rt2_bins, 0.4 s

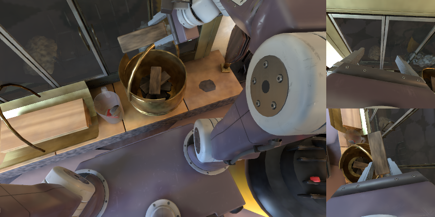R 429 -157 455, 56 37 -74, 79 4 61, 49. L 460 319 533, 88 1 -47, -9 -98 -17, 110. Camera 16 -25 855, 38 -15 -91, -35 -94 0

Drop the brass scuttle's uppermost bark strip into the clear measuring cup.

0 150 171 124 78 123 161 165 128 128 128 128 128 128 0
